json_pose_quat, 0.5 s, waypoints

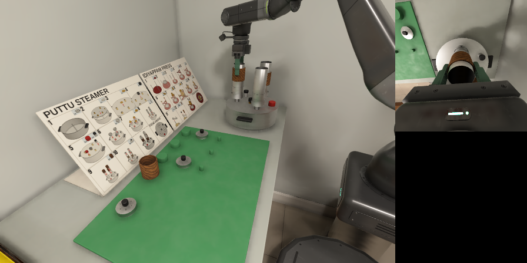R 664 -264 242, 0 0 -100, 22 -98 0, 58. Base. Camera 254 604 468, 53 -68 -50, -80 -59 -4
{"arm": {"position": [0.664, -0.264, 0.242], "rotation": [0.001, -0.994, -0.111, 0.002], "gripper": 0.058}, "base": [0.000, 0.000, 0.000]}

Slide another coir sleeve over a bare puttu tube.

{"arm": {"position": [0.664, -0.264, 0.214], "rotation": [0.001, -0.994, -0.111, 0.001], "gripper": 0.049}}
